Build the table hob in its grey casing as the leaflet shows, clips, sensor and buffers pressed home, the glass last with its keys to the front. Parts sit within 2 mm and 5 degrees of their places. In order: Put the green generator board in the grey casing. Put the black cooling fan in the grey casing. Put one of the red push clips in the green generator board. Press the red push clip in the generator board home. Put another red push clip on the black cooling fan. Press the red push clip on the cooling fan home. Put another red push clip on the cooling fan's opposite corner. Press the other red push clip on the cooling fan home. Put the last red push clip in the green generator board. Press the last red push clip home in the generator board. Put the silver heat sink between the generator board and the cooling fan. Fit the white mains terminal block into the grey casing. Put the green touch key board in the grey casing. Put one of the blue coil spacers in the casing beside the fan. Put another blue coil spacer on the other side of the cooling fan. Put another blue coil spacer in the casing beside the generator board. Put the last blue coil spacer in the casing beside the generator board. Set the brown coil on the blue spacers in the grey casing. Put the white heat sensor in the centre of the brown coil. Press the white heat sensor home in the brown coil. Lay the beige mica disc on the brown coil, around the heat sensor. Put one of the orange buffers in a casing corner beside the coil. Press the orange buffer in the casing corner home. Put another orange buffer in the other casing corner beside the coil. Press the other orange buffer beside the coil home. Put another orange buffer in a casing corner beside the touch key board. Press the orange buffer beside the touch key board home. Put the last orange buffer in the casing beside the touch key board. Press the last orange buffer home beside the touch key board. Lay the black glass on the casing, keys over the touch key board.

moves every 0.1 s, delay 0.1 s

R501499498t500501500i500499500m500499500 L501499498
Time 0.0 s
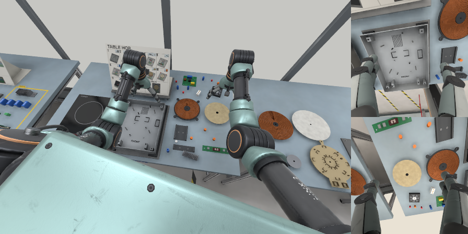C560 R564641361500600500406500534126t500425646i512574647m488574647e554594282 L461647370500600500594500466126t500575645i512426647m488426647e437616299 E519559

R506501495500505501500t500509500i500491500m500491500 L502498499503500500500
R515504491501514502500t500512500i500488500m500488500 L503497500509501500500
R527509485502524503500t500511500i500489500m500489500 L506495500516502500500
R538512478502534504500t500508499i500490499m500490499 L509491500521503499500
R543512472502539504500t500507500i500489500m500489500 L510484498524504499500
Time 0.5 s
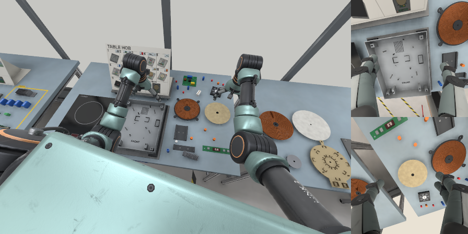C560 R575645355496600502423496563105t500438646i512560647m488560647e561601276 L464646371501598521593506465126t500575645i512426647m488426647e436620290 E519559

R543510469502540504500t500506500i500489500m500489500 L510478496525504498500
R541508466502541503500t500506500i500488500m500488500 L510473493525504497500
R539506464502541503500t500507500i500490500m500490500 L509469491525504497500
R537504461502541503500t500507500i500496500m500496500 L509463488525504497500
R535501458502541502500t500508500i500496500m500496500 L508457484525504496500
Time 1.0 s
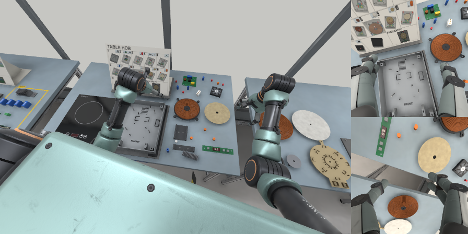C560 R596649338495599510488489599080t500448646i512545647m488545647e574615259 L469630369509578562591519464126t500575645i512426647m488426647e431626273 E519559

R531497455502540502500i500500499m500500499 L507460484522504496500
R527494452502541503500t500508500i500490499m500490499 L504468486516503497500
R520490450502541503500t500501500i500499500m500499500 L502479491510501498500
R513487450501539502500t500502499 L500491496
R507487456501532502500t500501500 L500499499501500500500
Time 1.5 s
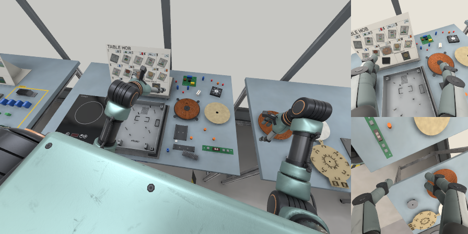C559 R609645313502599516559486579069t500455646i512541646m488541646e588622234 L471615364515559580591524466126t500575645i512426647m488426647e428627263 E519559

R501489466501524502500
R499493479500514501500
R499497491
R499499498
L499499500
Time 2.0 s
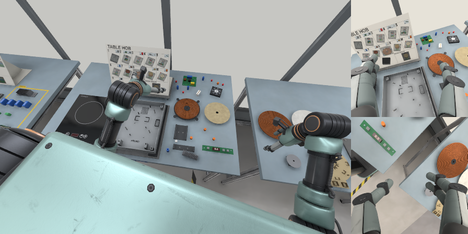C559 R609642303504599517576486563069t500456646i512543647m488543647e593621224 L471615364515559580591524466126t500575645i512426647m488426647e429627263 E519559

hold
hold
hold
R500498497500501500500 L499498497
hold
hold
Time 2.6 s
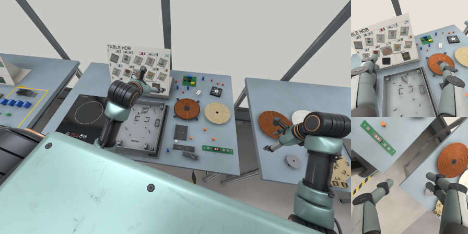C559 R609642302504599516577486563069t500456646i512543647m488543647e593621224 L471615364515559580591524466126t500575645i512426647m488426647e428627262 E519559

hold
L499500499
R499503499e500504501 L499503499e499504501
R499510499e500511501 L499510499e500511501
R500517499e500517501 L500516499e501518501
R500522499e500521500 L500522499e501521499
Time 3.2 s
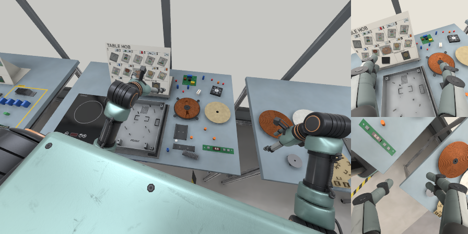C559 R609642302504599516577487563069t500456646i512543647m488543647e593621224 L471615364515559579591524465126t500575645i512426647m488426647e428627262 E519559

R500526499e498522499 L500526499e500522496
R499524499e499522500 L499524499e500521497
R499520499e500521501 L499521498e500521500
R499519499e500521501 L499520498e501521500
R500520499e500521501 L500521499e501521500
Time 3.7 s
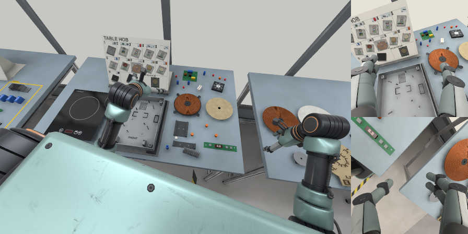C559 R609644302504599516577487563069t500456646i512543647m488543647e593622223 L471617364515559580591524465126t500575645i512426647m488426647e428627261 E519559

R500520499e500521501 L500520499e501521501
R500518499e501520501 L500518499e500520502
R499519499e500520501 L499518499e500520502
R499519499e500520501 L499519499e500520501
R499520499e500521501 L499520499e500521501
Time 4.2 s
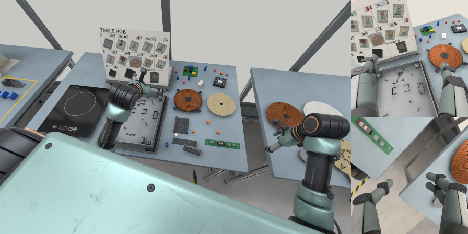C559 R609644302504599516577487563069t500456646i512543647m488543647e593622223 L471617364515559580591524465126t500575645i512426647m488426647e428627261 E519559

R500517499e501520502 L499518499e500521503
R500513499e503519503 L500513499e500520506
R500506500e502510503 L500505499e501511505
hold
R499499499
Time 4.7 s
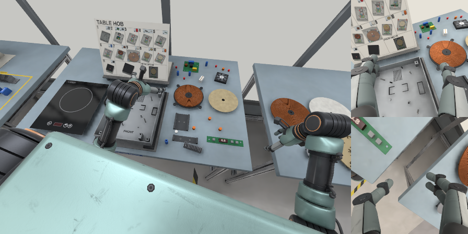C559 R609642302504599516577486563069t500456646i512543647m488543647e593621224 L471615364515559580591524465126t500575645i512426647m488426647e428627263 E519559

hold
hold
hold
E488498
E462494
E428488
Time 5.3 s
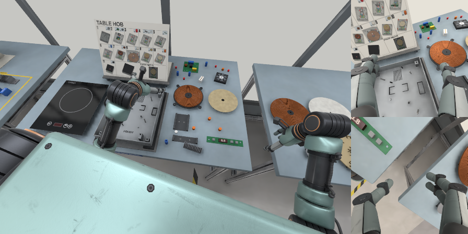C559 R607642305504599516575487565069t500456646i512543647m488543647e593621226 L467615363513559580592524468126t500575645i512426647m488426647e427627260 E518559

E398483
E382480
E384481
E404484
E439490
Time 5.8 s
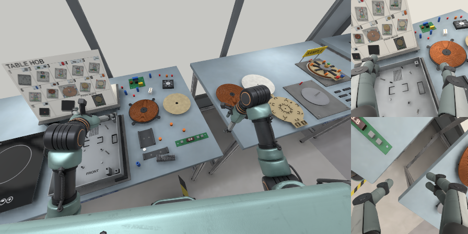C554 R554644348495599516531487594069t500456646i512543647m488543647e583623273 L405617325469559575595524520126t500575645i512426647m488426647e423629216 E487554

hold
hold
hold
hold
hold
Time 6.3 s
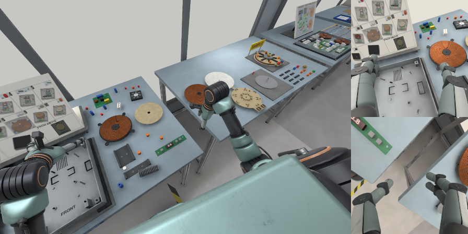C553 R535644354492599515516487598069t500456646i512543647m488543647e576624285 L391617308458559569591524534126t500575645i512426647m488426647e426629204 E478552

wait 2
B503501505
B509502516
B517504528
B524505539
B531507550
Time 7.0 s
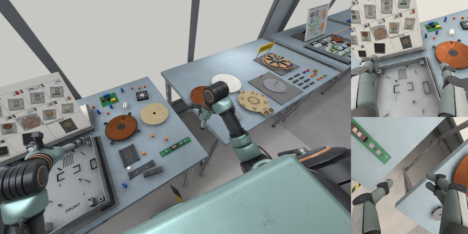C552 R535644355492599515516486598069t500456646i512543647m488543647e575624286 L391617309458559569591524534126t500575645i512426647m488426647e426629205 E478552

B536509559
B539510566
B543511572
B546512577
B546513578
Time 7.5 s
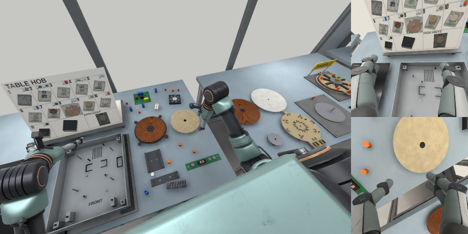C553 R535644354492599515516487598069t500456646i512543647m488543647e575624285 L391617309458559569591524534126t500575645i512426647m488426647e426629205 E478552

B545513576
B544512575
B542511571
B538510564
B534509557
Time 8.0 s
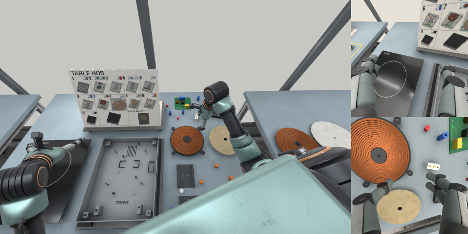C553 R536644354492599515516487598069t500456646i512543647m488543647e576624284 L391617308458559569591524534126t500575645i512426647m488426647e426629203 E478552

B527507546
B521505536
B514503524
B506501511
hold
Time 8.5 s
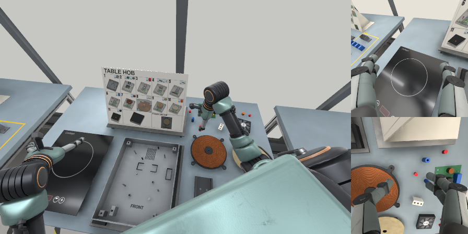C553 R536644353493599515516487598069t500456646i512543647m488543647e577624284 L392618308458559569591524534126t500575645i512426647m488426647e427629203 E478552

hold
hold
hold
hold
hold
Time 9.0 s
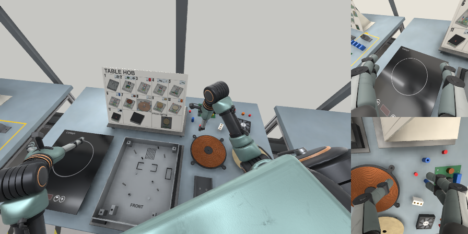C553 R535644354492599515516487598069t500456646i512543647m488543647e576624285 L391617308458559569591524534126t500575645i512426647m488426647e427629204 E478552

hold
hold
R508500506499500500500
R516502516498500499500
R525504525497500498500
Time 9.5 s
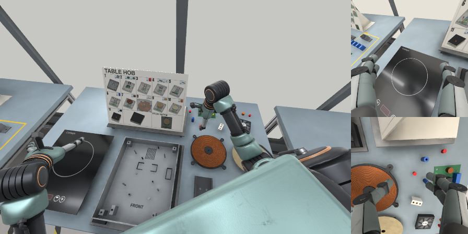C553 R539645358493599513516488598069t500456646i512543647m488543647e579622288 L391617308458559569591524534126t500575645i512426647m488426647e427629204 E478552

R530505531497500498500
R530506536496500498500
R527506542496500498500
R517506547496500497500
R508506549497500497500
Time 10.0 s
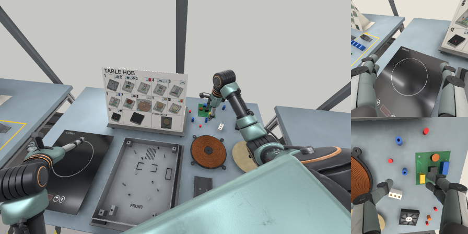C553 R553649379497600505515496599069t500456646i512543647m488543647e578613303 L391617308458559569591524534126t500575645i512426647m488426647e426629204 E478552

R502505545497500497500
R500506539498500498500
R498509526499500498500
R498510514
R499506505
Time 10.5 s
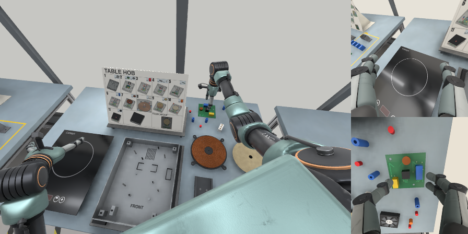C553 R554654396500600500516500599069t500456646i512543647m488543647e565602317 L391617308458559569591524534126t500575645i512426647m488426647e427629203 E478552

R500502500
L500499499
R499499499500500500500
hold
hold
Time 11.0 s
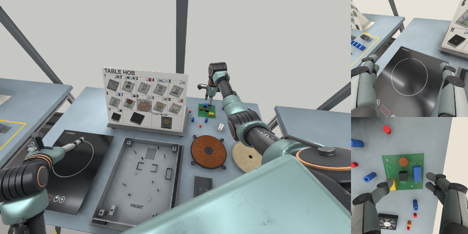C553 R553655397500600500515500599069t500456646i512543647m488543647e564602318 L391617308458559569591524534126t500575645i512426647m488426647e426629204 E478552

hold
hold
hold
R500498499
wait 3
R500508499
R500517499
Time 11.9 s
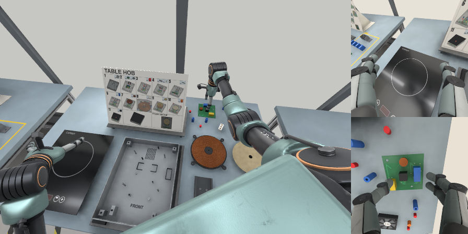C553 R553656397500600500515500599069t500456646i512543647m488543647e564602318 L391617308458559569591524534126t500575645i512426647m488426647e426629204 E478552

R501520499
R501518500
R500510499
hold
hold
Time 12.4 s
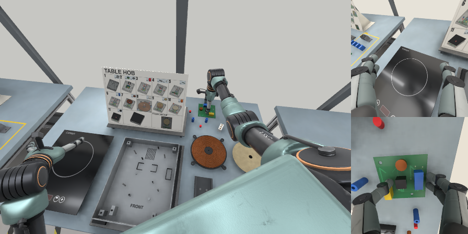C553 R553663397500600500515500599069t500456646i512543647m488543647e563603317 L391617308458559569591524534126t500575645i512426647m488426647e427629204 E478552

R500499499t500504500i500496500m500496500
Rt500505500i500495500m500495500
hold
Rt500505500i500495500m500495500
Rt500505500i500495500m500495500
Rt500505500i500495500m500495500
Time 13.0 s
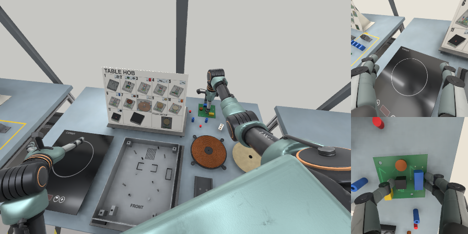C553 R553664397500600500515500599058t500462646i512537647m488537647e563603317 L391617308458559569591524534126t500575645i512426647m488426647e427629204 E478552

Rt500500499i500495500m500495500
Rt500501500i500499500m500499500
Rt500510498i500494499m500494499
Rt500520496i500489498m500488498
R500497498t500525493i500484496m500484496
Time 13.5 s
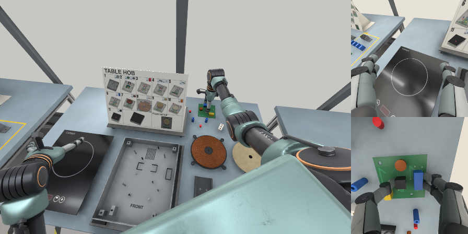C553 R553664397500600500515500599053t500464646i512534647m488534647e563603317 L391617308458559569591524534126t500575645i512426647m488426647e427629204 E478552

R500489499i500483496m500483496
R501479498i500481496m500481496
R502469494
R503466487
R506471474
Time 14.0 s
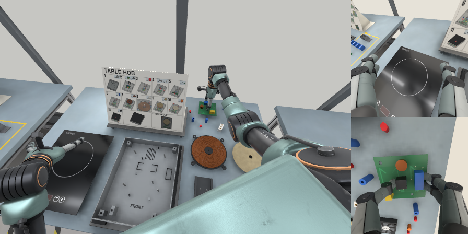C553 R554654395500600501515499599051t500466645i512534647m488534647e566604316 L391617308458559569591524534126t500575645i512426647m488426647e427629204 E478552

R509480461
R511486454
R511489455
R510491460
R508493466
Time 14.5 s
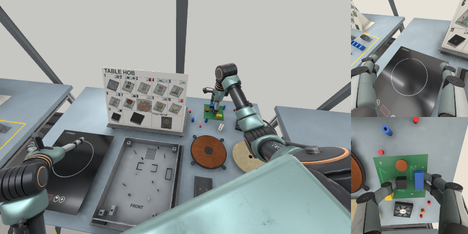C553 R558645375500600501515499599051t500466645i512534647m488534647e585611301 L391617308458559569591524534126t500575645i512426647m488426647e426629204 E478552

R506494473
R504495480
R502497488
hold
R500498499499499500500
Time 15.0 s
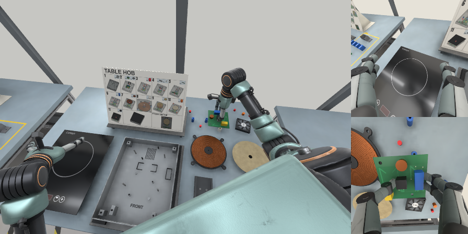C553 R561643364500600501515499599051t500466645i512534647m488534647e593610296 L391617308458559569591524534126t500575645i512426647m488426647e426629204 E478552

hold
hold
hold
B497503501
B492509504
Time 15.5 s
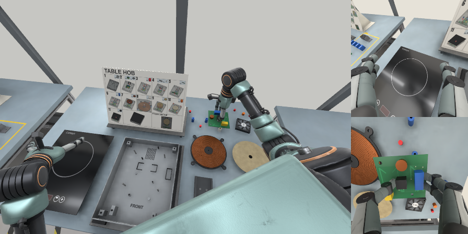C553 R561643364500600500515500599051t500466645i512534647m488534647e593610296 L391617308458559569591524534126t500575645i512426647m488426647e426629203 E478552

B486517507
B480524510
B475529512
B470534514
B466540516
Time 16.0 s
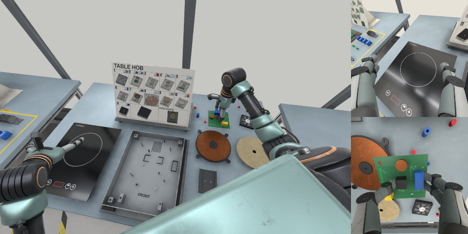C553 R561643364500600500515500599051t500466645i512534647m488534647e591610294 L391617308458559569591524534126t500575645i512426647m488426647e425629200 E478552

B463544518
B459548520
R498497497 B457549520
B455551521
B454552522
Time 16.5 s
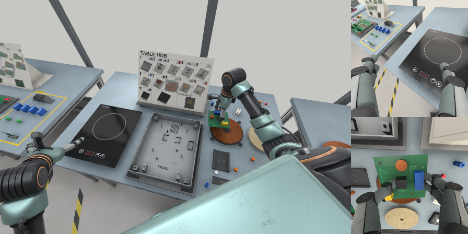C553 R561643364500600500515500599051t500466645i512534647m488534647e591610293 L391617308458559569591524534126t500575645i512426647m488426647e425629200 E478552

B454554522
B455552521
B455552521
B457549521
B461545519
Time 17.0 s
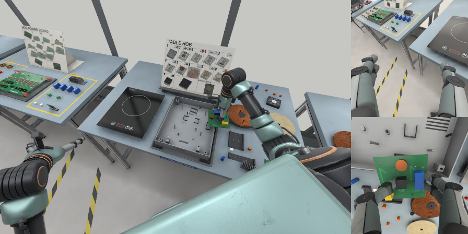C553 R561643365500600500515500599051t500466645i512534647m488534647e591610294 L391617308458559569591524534126t500575645i512426647m488426647e425629201 E478552

B464542518
B468537515
B473531513
B478525511
B483520508
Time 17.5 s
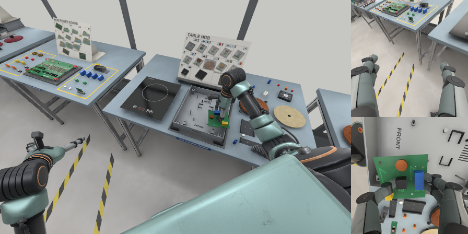C552 R561643365500600500515500599051t500466645i512534647m488534647e592610296 L391617309458559569591524534126t500575645i512426647m488426647e426629204 E478552

B489514505
B495506502
hold
hold
hold
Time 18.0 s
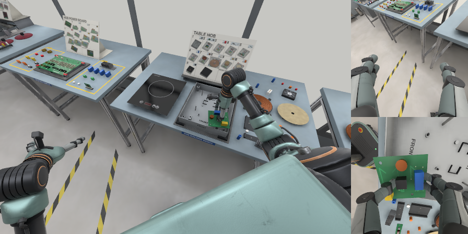C553 R561643365500600500515500599051t500466645i512534647m488534647e593610297 L391617309458559569591524534126t500575645i512426647m488426647e427629205 E478552

hold
hold
hold
hold
hold
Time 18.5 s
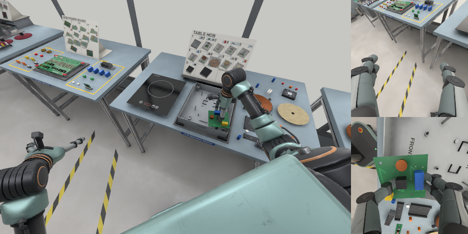C553 R561643365500600500515500599051t500466645i512534647m488534647e593610296 L391617308458559569591524534126t500575645i512426647m488426647e427629204 E478552

hold
R497498508500503500500
R494498518501506500500
R490498528501508500500
R488499535500510500500
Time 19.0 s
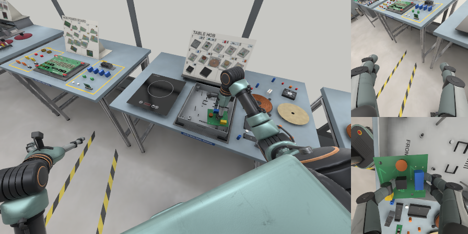C553 R559643370500600500520500598051t500466645i512534647m488534647e585611302 L391617308458559569591524534126t500575645i512426647m488426647e426629204 E478552

R486501540500512500500
R487504539500512500500
R490512529501508499500
R494520518501505499500
R498521507501503500500
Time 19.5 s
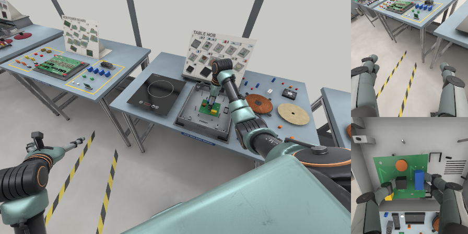C553 R553648388500600499538501593051t500466645i512534647m488534647e569606313 L391617308458559569591524534126t500575645i512426647m488426647e427629203 E478552

R500518501
R501510499
R500503498
hold
hold
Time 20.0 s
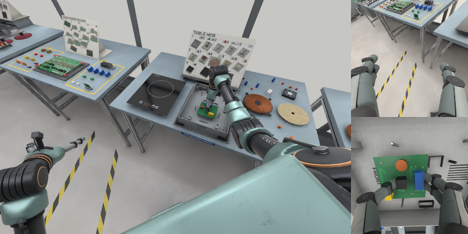C553 R553655390500600500540500592051t500466645i512534647m488534647e568607312 L391617308458559569591524534126t500575645i512426647m488426647e426629204 E478552

R500500500501500500500
R500502500502500499500
R500504499
R500504499
R500504499
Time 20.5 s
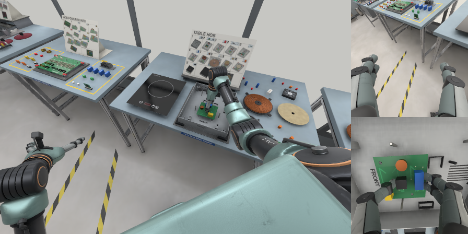C553 R553656390501600501540498592051t500466645i512534647m488534647e567608312 L391617308458559569591524534126t500575645i512426647m488426647e426629204 E478552

R500505499
R500505499
R500504499
hold
hold
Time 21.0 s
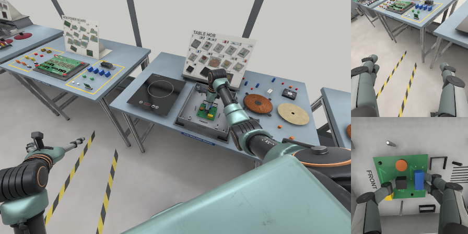C553 R553660390501600501540498592051t500466645i512534647m488534647e567608311 L391617308458559569591524534126t500575645i512426647m488426647e426629204 E478552

hold
R500499499t500511498i500490498m500490498
Rt500501500i500499500m500499500
Rt500499500i500502500m500502500
Rt500498500i500503500m500503500
Rt500497500i500504500m500504500
Rt500494500i500505500m500505500
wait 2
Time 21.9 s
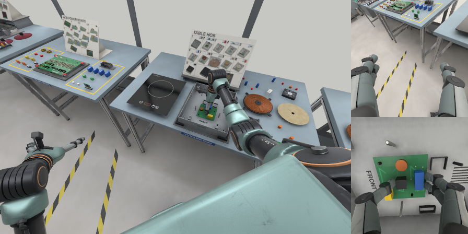C553 R553660390501600501540498592062t500460645i512539647m488539647e567608311 L391617308458559569591524534126t500575645i512426647m488426647e427629204 E478552

Ri500501500m500501500
hold
R500494499
R500485499
R500476499
